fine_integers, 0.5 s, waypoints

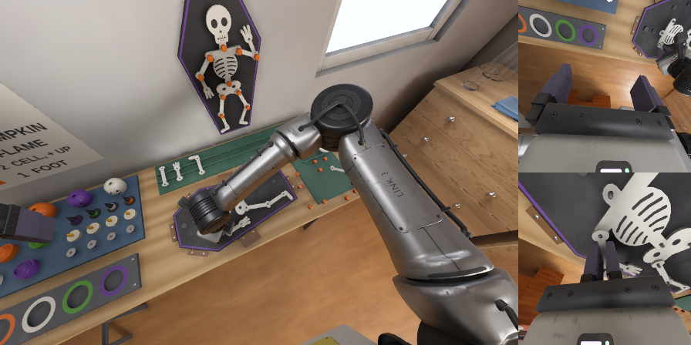R 366 57 43, 2 6 -100, 80 -60 -2, 9. L 372 319 319, 0 0 -100, 9 -100 0, 94. Camera 222 -21 585, 46 -16 -87, -32 -95 0
36626,5678,4347,-27685,-13900,-725,879,37188,31918,31944,31368,1429,34,9400

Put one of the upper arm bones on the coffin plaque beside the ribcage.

36575,5702,3435,-27674,-13896,-764,1879,37185,31922,31947,31368,1429,34,9400
